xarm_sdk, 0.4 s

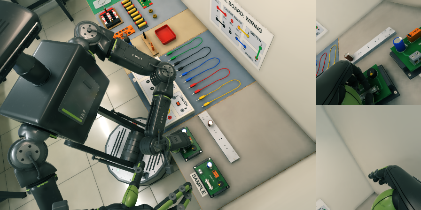R 465 -174 1278, 20 90 -39, 98 -16 13, 96, tips 15 -12 123, 21 106 124, 4 106 125, -13 107 122, -28 104 102. L 434 -16 833, 4 -2 -100, -71 -70 -1, 0, tips 18 -34 106, 19 -54 108, 7 -44 64, -10 -42 57, -21 -41 52. Camera 558 -192 1749, -30 34 -89, 94 29 -20
right.set_servo_cartesian([464.8, -174.4, 1278.1, 161.1, -65.8, 98.1])
right.set_gripper_position(850)
right.move_thumb(14.9, -12.0, 123.1)
right.move_index(21.1, 105.6, 124.2)
right.move_middle(3.9, 106.3, 125.3)
right.move_ring(-12.5, 106.7, 121.6)
right.move_little(-28.1, 104.3, 102.2)
left.set_servo_cartesian([433.6, -16.5, 832.6, -179.3, -2.1, -45.5])
left.set_gripper_position(0)
left.move_thumb(17.7, -34.4, 106.2)
left.move_index(19.0, -54.2, 107.7)
left.move_middle(6.6, -44.5, 64.3)
left.move_ring(-10.2, -42.0, 57.2)
left.move_little(-21.5, -40.9, 52.0)

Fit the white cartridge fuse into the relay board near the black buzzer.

right.set_servo_cartesian([465.4, -174.6, 1277.8, 161.0, -65.8, 98.2])
left.set_servo_cartesian([432.9, -17.1, 837.1, -179.3, -2.0, -45.5])
left.move_thumb(17.3, -36.7, 105.9)
left.move_index(19.9, -49.6, 105.1)
left.move_middle(6.6, -44.6, 64.4)
left.move_ring(-10.3, -42.3, 56.9)
left.move_little(-21.1, -41.0, 52.0)
